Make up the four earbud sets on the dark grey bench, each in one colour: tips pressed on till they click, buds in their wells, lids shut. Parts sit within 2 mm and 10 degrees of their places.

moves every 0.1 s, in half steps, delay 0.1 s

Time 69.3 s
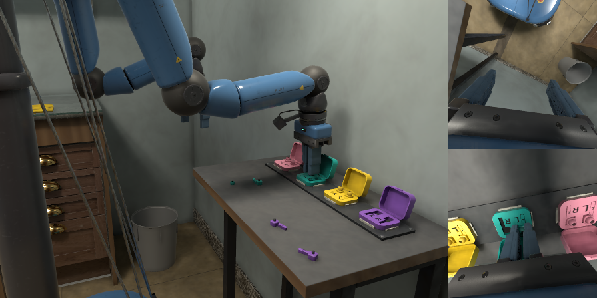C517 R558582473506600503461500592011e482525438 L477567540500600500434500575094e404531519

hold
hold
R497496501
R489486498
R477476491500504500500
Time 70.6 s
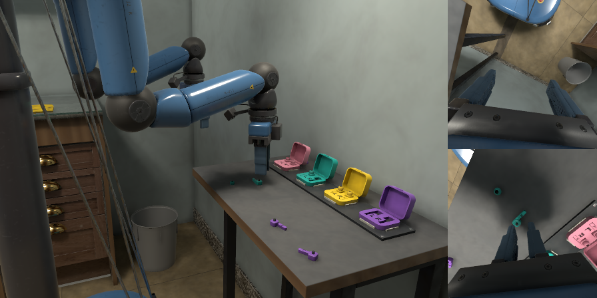C517 R522580469503600499537500593022e455531426 L477567540500600500434500575094e404531519

R437516493502550504500
R462522496502532504500
R482516498502514501500
R496506499500504500500
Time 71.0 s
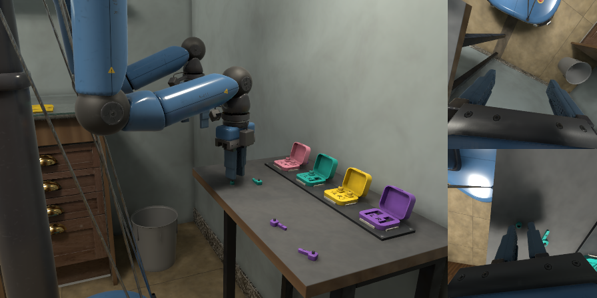C517 R508583467500600500569500572022e445531418 L477567540500600500434500575094e404531519

hold
hold
R498508499
R498514496
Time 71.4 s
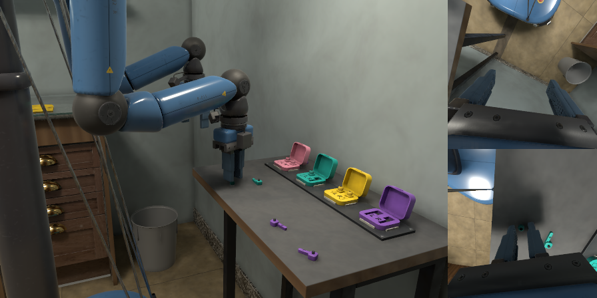C517 R507584467500600500571500571022e444531418 L477567540500600500434500575094e404531519

R498514496
R500510500500500500478
R500504500
hold
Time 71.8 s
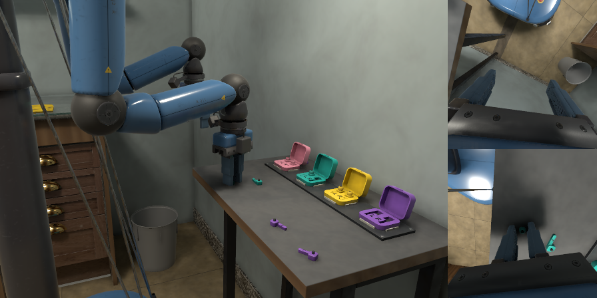C517 R507587467500600500571500571022e444531418 L477567540500600500434500575094e404531519

hold
hold
hold
R500498500
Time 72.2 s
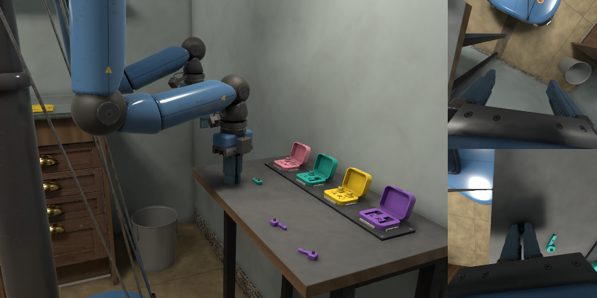C517 R507587467500600500571500571011e444531418 L477567540500600500434500575094e404531519

R507482500500506500500
R520466499500518500500
R553468500500544500500
R581480502500564500500
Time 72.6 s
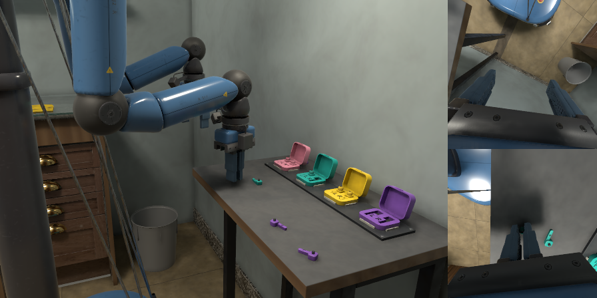C517 R509583466500600500575500566011e445531419 L477567540500600500434500575094e404531519

R572496501500558500500
R548508501500538500500
R522508500501520498500
hold
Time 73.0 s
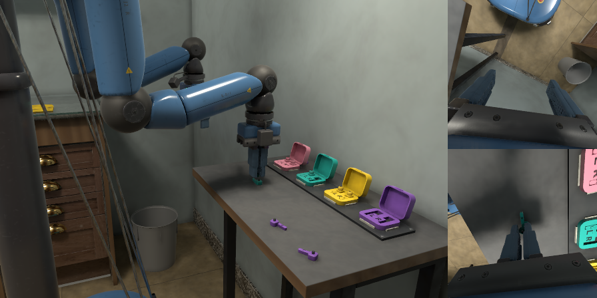C517 R523582467499600500595501532011e455531426 L477567541500600500434500575094e404531519

hold
hold
R500504500
R500508500
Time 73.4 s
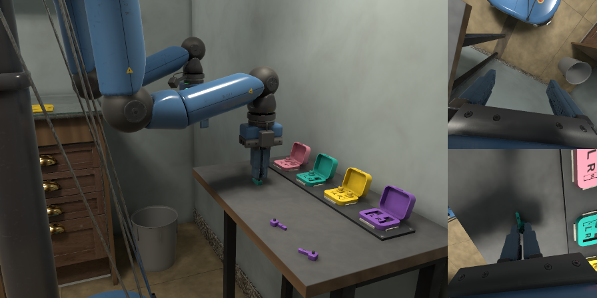C517 R524582467500600501596500529011e455531426 L477567540500600500434500575094e404531519

R498514499
R498518499
R498516499
R498510499
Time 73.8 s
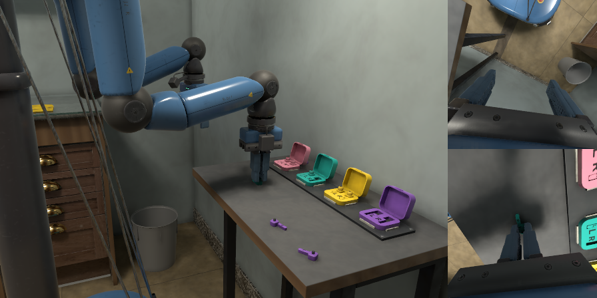C517 R524585467500600501596500529011e455531426 L477567540500600500434500575094e404531519

R498490499499500502500
R503466499499494502500
R523456501500468500500
R540468498500440500500
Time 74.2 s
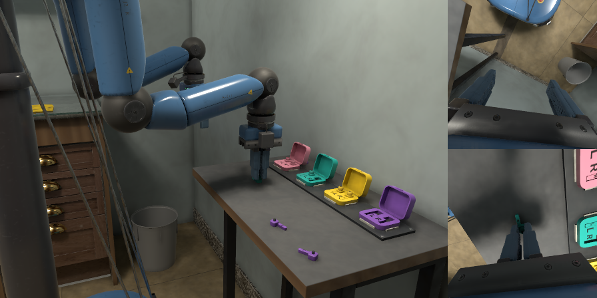C517 R524582467500600500595500531011e455531426 L477567540500600500434500575094e404531519

R557484495500418500500
R569494494498406499500
R575498493498402499500
R577500494500400500500
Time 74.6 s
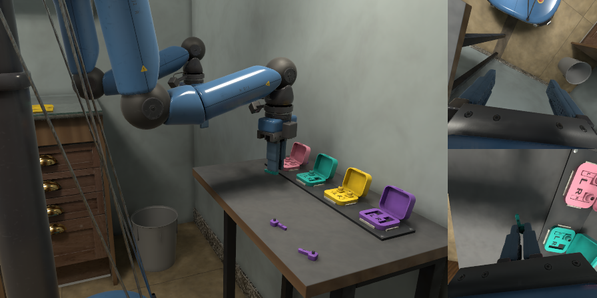C517 R535577466500600500563500577011e465530430 L477567540500600500434500575094e404531519

R576500499500400500500
R571498503498402499500
R561498506498414499500
R552500509501430498500
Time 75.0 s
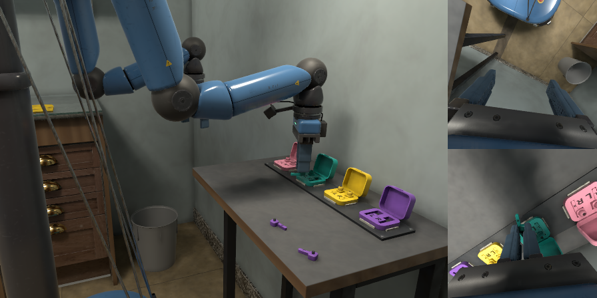C517 R552577465499600500494500600011e479527435 L477567540500600500434500575094e404531519

R536508511501458498500
R520514506
R508510503
hold
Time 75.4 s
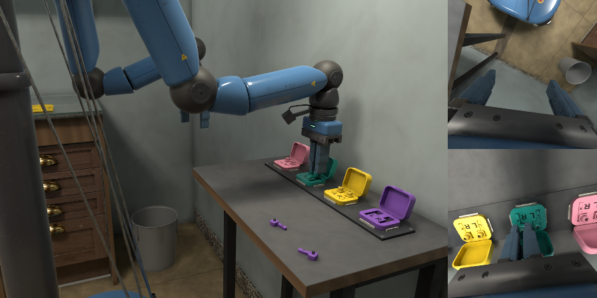C517 R560579467500600500461500592011e486524438 L477567540500600500434500575094e404531519

hold
hold
hold
R500502500
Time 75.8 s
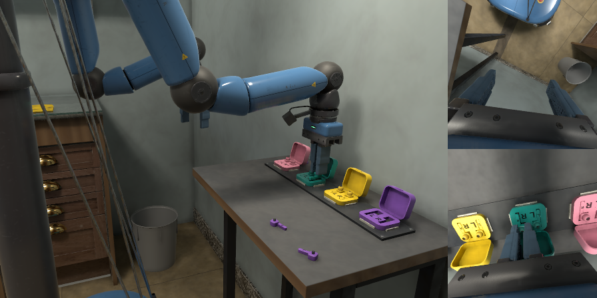C517 R561579467500600500461500592011e486524438 L477567540500600500434500575094e404531519

R500506500
R500508500
R500510500
R500508500
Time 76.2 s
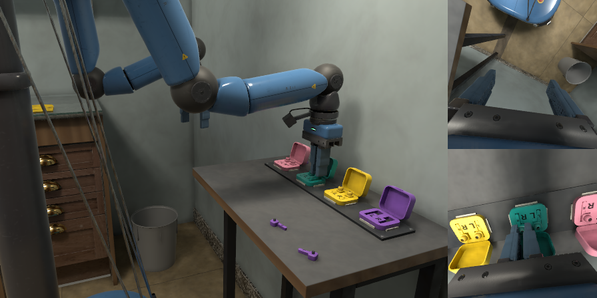C517 R561581467500600500461500592011e486524438 L477567540500600500434500575094e404531519

R500506500500502500510
R500502500500502500508
hold
hold
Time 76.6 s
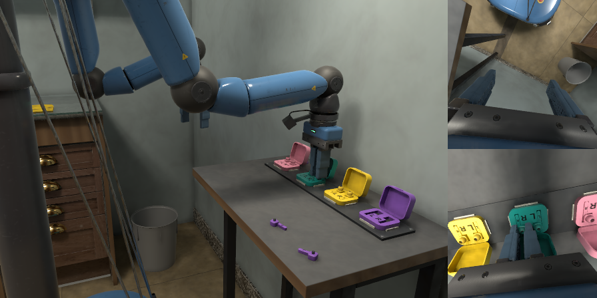C517 R561582467500600500462500593020e486524438 L477567540500600500434500575094e404531519

R500494500
R499458502
R499426509
R500428529502500497500
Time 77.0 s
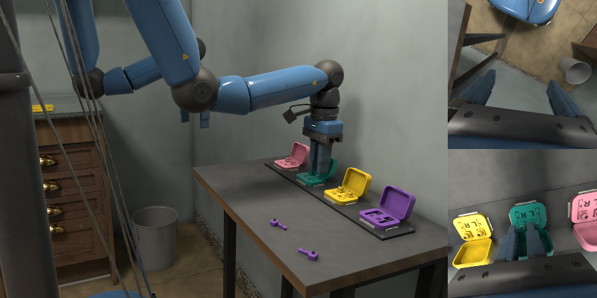C517 R561576467500600500462500593019e486524438 L477567540500600500434500575094e404531519

R500450553503500492503
R500476585505498489500
R502492610506498487500
R501500619505500489500
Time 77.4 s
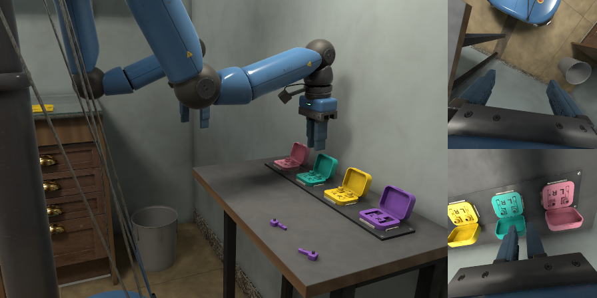C517 R561567482507600503461500592019e487522442 L477567540500600500434500575094e404531519

R502500618504500491500
R501500598
R499504572502500497500
R503530538
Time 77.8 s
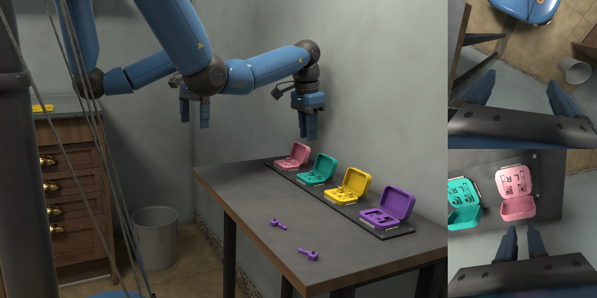C517 R561567505512599505461501592022e491518453 L477567541500600500434500575094e404531519

R504558512
R504574501
R507572500
R506552502
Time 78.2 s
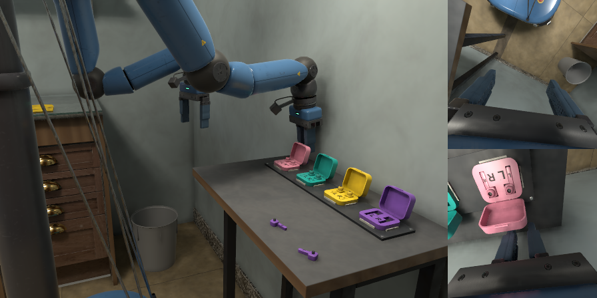C517 R562580508513599505461500592022e492516456 L477567540500600500434500575094e404531519

R502530501
R500516500
R500508500500500500478
R501502498
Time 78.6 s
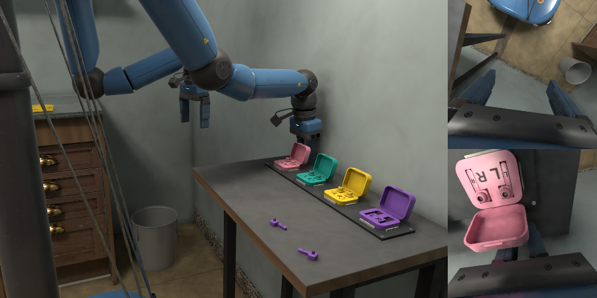C517 R563587508513599505461500592022e493515457 L477567540500600500434500575094e404531519

hold
hold
hold
hold
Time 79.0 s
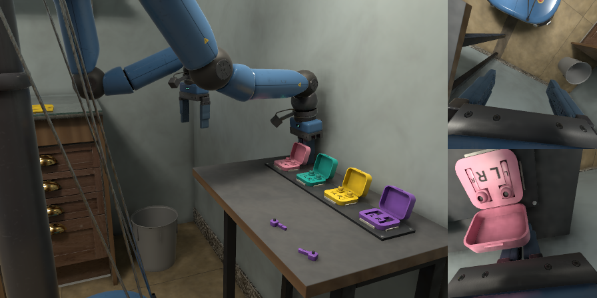C517 R563587508513599505461500592011e494515457 L477567540500600500434500575094e404531519

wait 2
R497480501
R496458499
R495436497
R495422497
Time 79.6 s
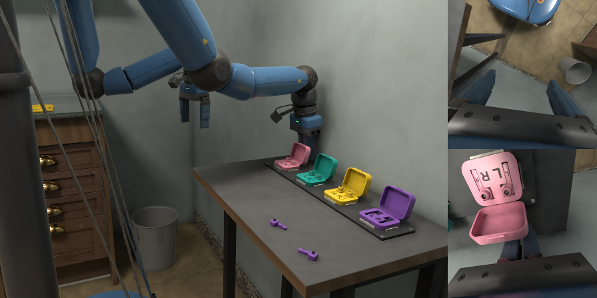C517 R563582508513599505461500592011e493515456 L477567540500600500434500575094e404531519

R494426498
R492444494
R477472477
R461492454500496500500
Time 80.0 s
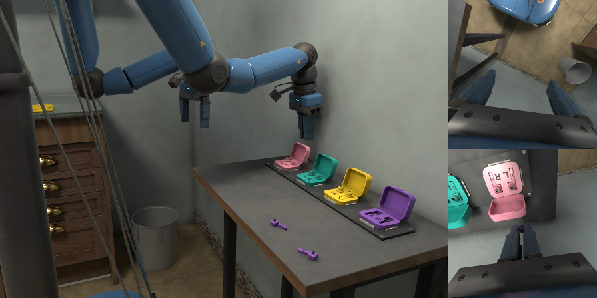C517 R561568507513599505461500592011e491517455 L477567540500600500434500575094e404531519

R453500424500478500500
R451500398500458500500
R453500388499444502500
R460502385499436502500
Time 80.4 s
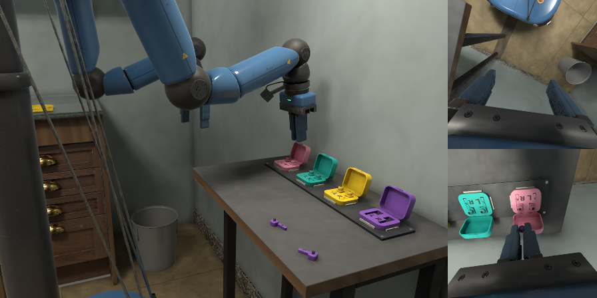C517 R552566492512599508447500585011e480525443 L477567541500600500434500575094e404531519

R464512386499432502500
R464522386498430499500
R466526384498430499500
R467526382497432501500
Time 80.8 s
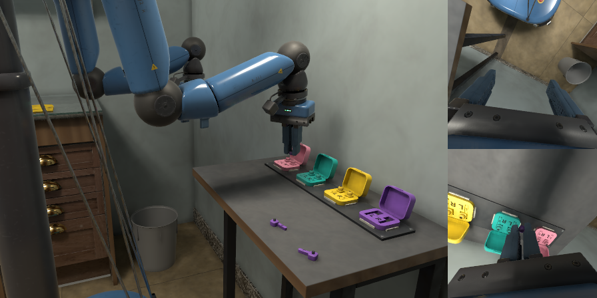C517 R543568467507599513413500549011e467530430 L477567540500600500434500575094e404531519

R468526384497432501500
R468526384500432500500
R467526382500432500500
R467526385497432501500
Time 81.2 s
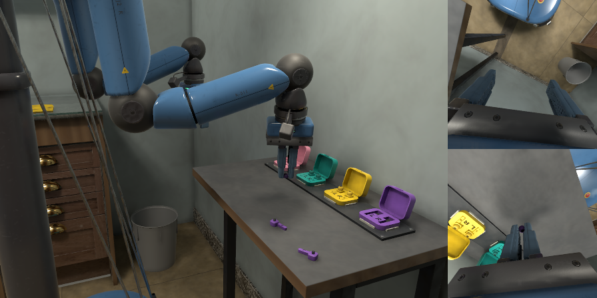C517 R535574442500599515400500499011e458531425 L477567540500600500434500575094e404531519

R469526396497436501500
R474526411498444499500
R481524436498460499500
R488520460497474501500
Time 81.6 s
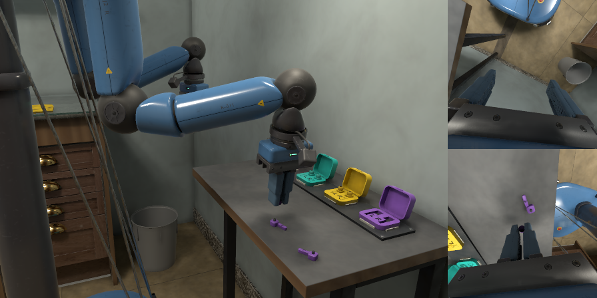C517 R528579420494599513411501454011e454531424 L477567540500600500434500575094e404531519

R495512479497486501500
hold
hold
hold
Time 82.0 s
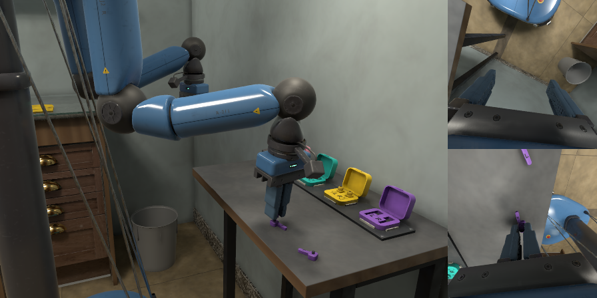C517 R527582414492599511418500443011e453531424 L477567540500600500434500575094e404531519

R498502503
R498506503
R498514503
R499518502
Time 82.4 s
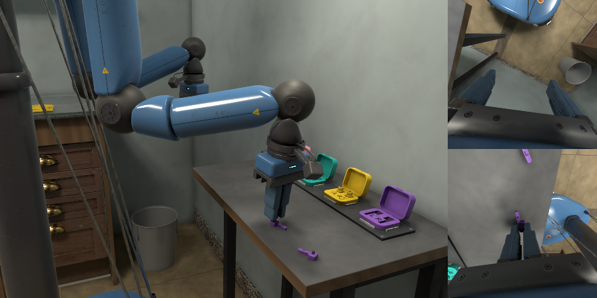C517 R526583415492599511418500443011e453531424 L477567540500600500434500575094e404531519

R500516500
hold
R500488500
R506464499502506501500
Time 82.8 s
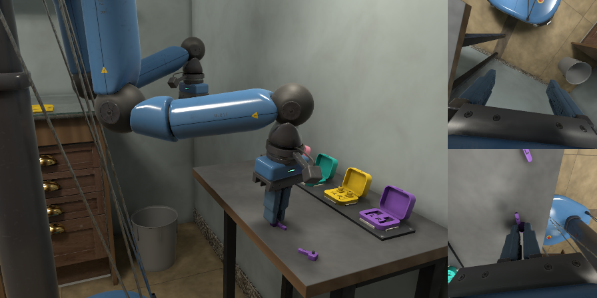C517 R526584415493599511418500443011e453531424 L477567540500600500434500575094e404531519

R533458498502534501500
R563468497500564500500
R590482496500588500500
R608494494500600500500
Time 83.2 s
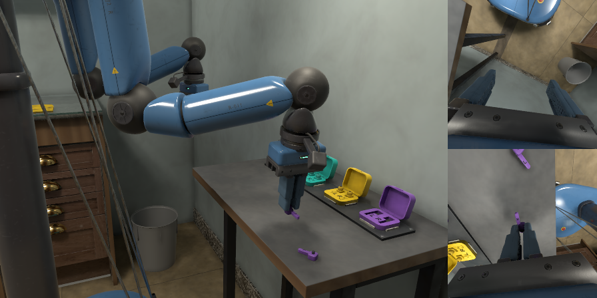C517 R536577414496599513404500473011e459531423 L477567540500600500434500575094e404531519

R617500493500604500500
R617500493500606500500
R614498493498606499500
R610498495499604497500
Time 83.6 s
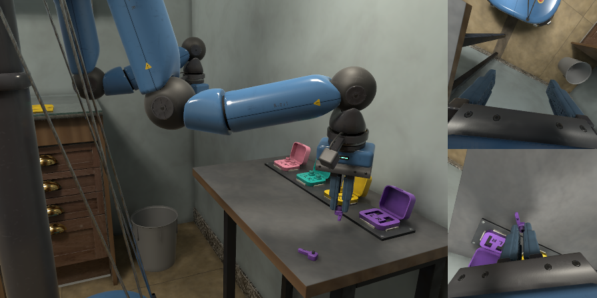C517 R558577413505599513409499541011e477528420 L477567540500600500434500575094e404531519

R598498502499592497500
R582500508498574499500
R556508510500544500500
R532516507501516498500
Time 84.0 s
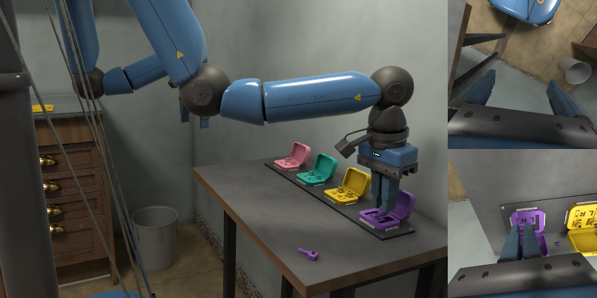C517 R581577413512599506459500591011e493522419 L477567540500600500434500575094e404531519

R512512504
hold
hold
hold
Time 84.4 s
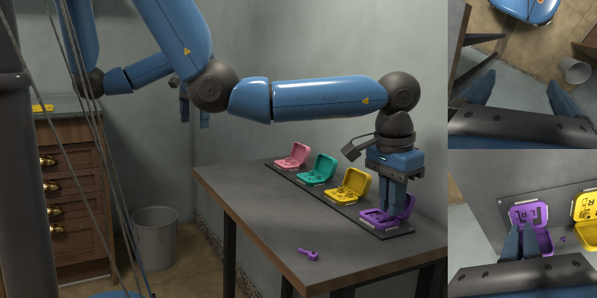C517 R583579414513599506462500592011e496520419 L477567540500600500434500575094e404531519

hold
hold
R502502501500498500500
R501504503500496500500
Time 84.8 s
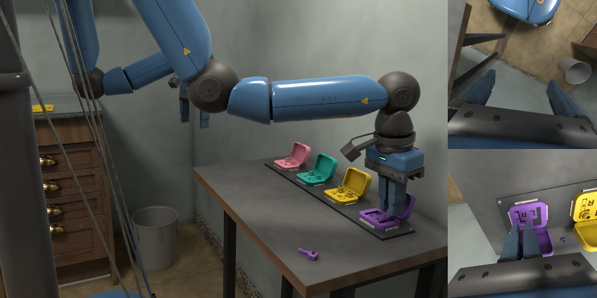C517 R583579414513599506461500592011e496520419 L477567540500600500434500575094e404531519

R501506503
R500510500
R500508500
R498506499500500500510
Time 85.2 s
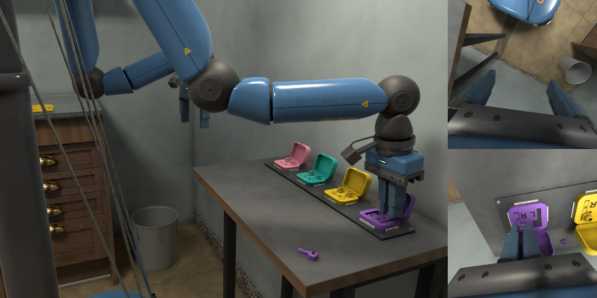C517 R584581414513599506460500592011e497520419 L477567540500600500434500575094e404531519

R500502500500500500508
hold
hold
hold
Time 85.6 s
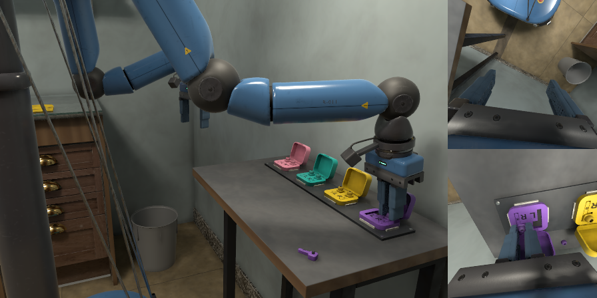C517 R584582414513599506460500592020e497520419 L477567540500600500434500575094e404531519

hold
R499492502
R499458504
R501426516
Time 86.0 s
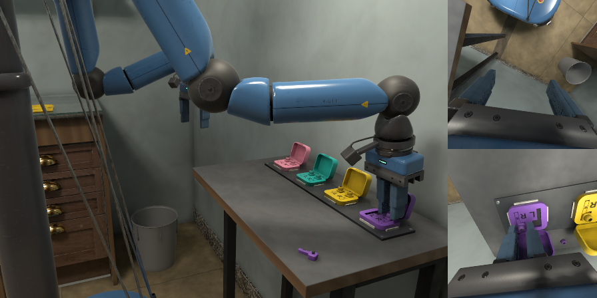C517 R584580415513599506460500592019e497520419 L477567540500600500434500575094e404531519

R511430554499502497500
R521454592502504494503
R526478615
R525498612
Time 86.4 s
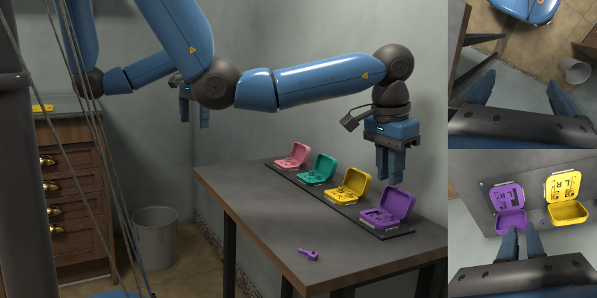C517 R587567429516599506462500592019e498519423 L477567540500600500434500575094e404531519

R519530571
R510558524
R506574502
R506574499
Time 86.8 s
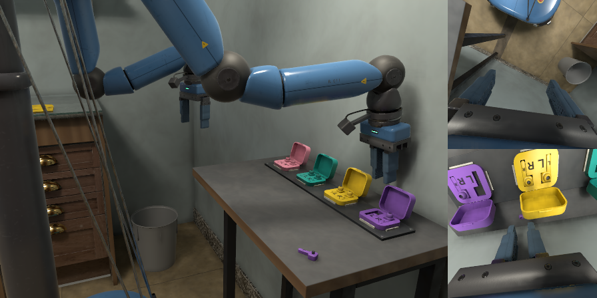C517 R591576442515599506462500592022e502516429 L477567541500600500434500575094e404531519

R504552501
R502528501
R502516501
R500510500501500498478
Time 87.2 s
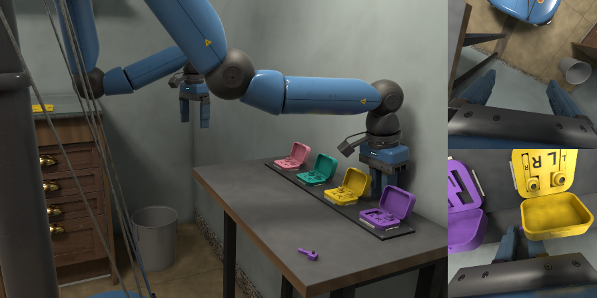C517 R591586442516599506462500592022e504515430 L477567540500600500434500575094e404531519

hold
R498500499500500500500
hold
hold
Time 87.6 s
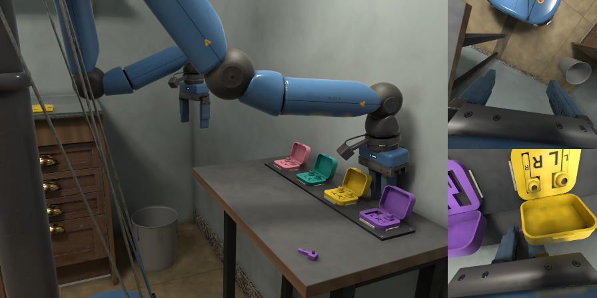C517 R591587442516598507462500592016e504515430 L477567540500600500434500575094e404531519

hold
hold
hold
R498480499
R496456499
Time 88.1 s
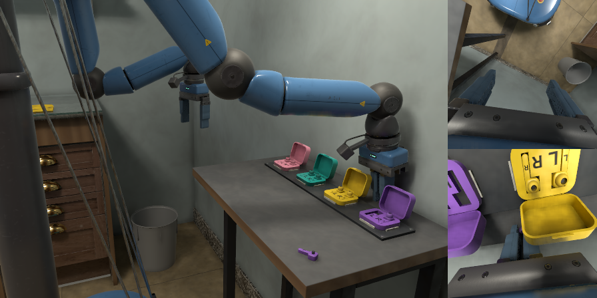C517 R591587442516598507462500592011e504515430 L477567540500600500434500575094e404531519

R494436498
R492422497
R492428497
R489446495
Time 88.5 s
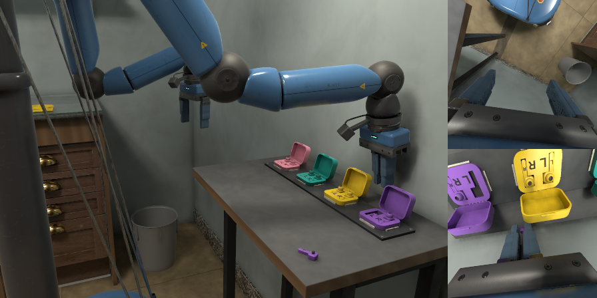C517 R590574441516598507462500592011e501517429 L477567540500600500434500575094e404531519

R472470481
R451490462500502500500
R431500438500518500500
R420502418500536500500
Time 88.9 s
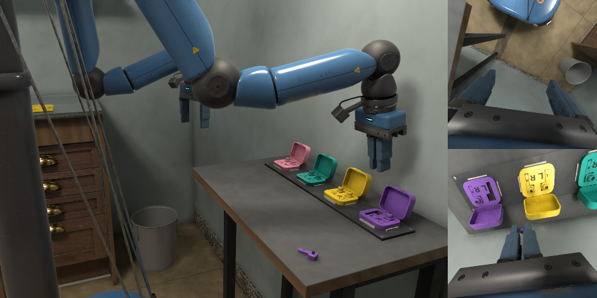C517 R584566437516598506462500593011e496520427 L477567540500600500434500575094e404531519

R419514410500546500500
R421526407499552502500
R422532405499556502500
R425532405500558500500
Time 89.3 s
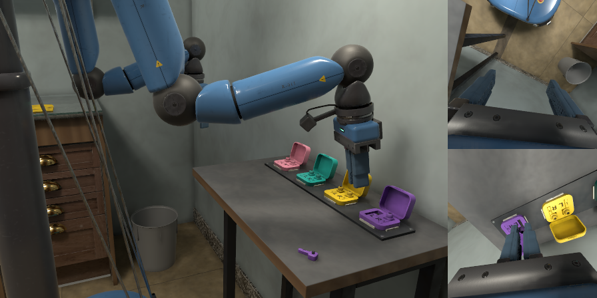C517 R566569418518598501494500600011e478527423 L477567540500600500434500575094e404531519

R426532403500556500500
R426530406499554502500
R431530414499552502500
R441530428500546500500
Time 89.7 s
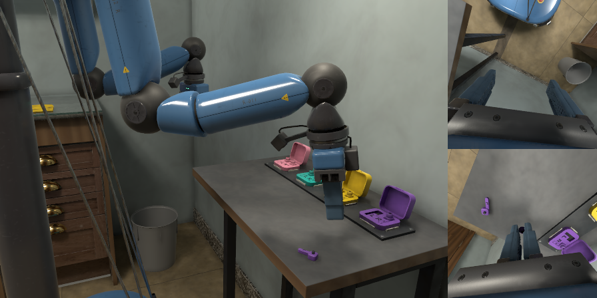C517 R550576398516598494536500593011e464530421 L477567540500600500434500575094e404531519

R459526450500534500500
R475520469497520501500
R489510485497510501500
hold
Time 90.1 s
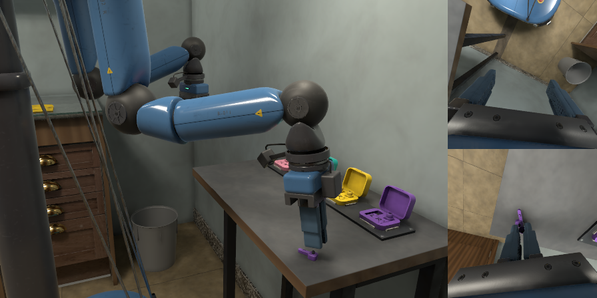C517 R540581386514599490558499581011e458531422 L477567540500600500434500575094e404531519

R500500500
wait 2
R501502503
R501506503
R500514500
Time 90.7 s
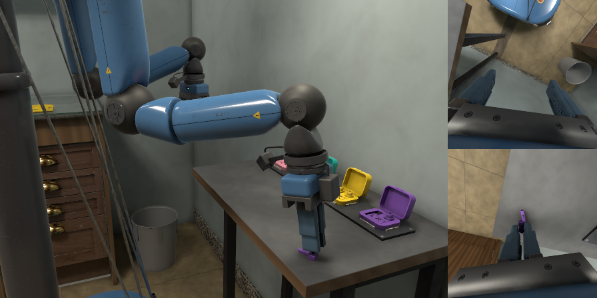C517 R539582386514598489560500580011e458531422 L477567540500600500434500575094e404531519

R500518500
R500516500
hold
R500490500502500501500
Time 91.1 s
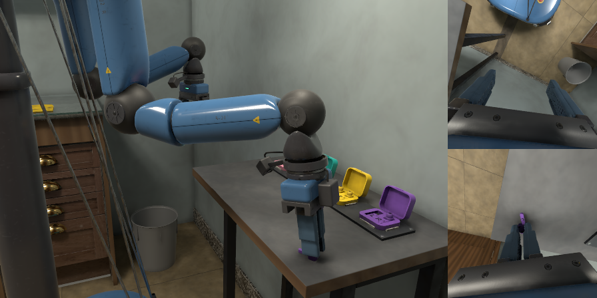C517 R539584386514598489560500580011e457531422 L477567540500600500434500575094e404531519

R502466504502496501500
R524456519500480500500
R543468539500462500500
R561482559500450500500
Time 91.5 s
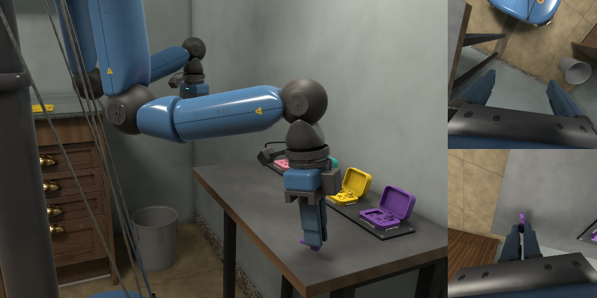C517 R541579387515598490555500584011e459531422 L477567540500600500434500575094e404531519

R572494571500444500500
R576500577500440500500
R577500575502438501500
R578498573503440499500
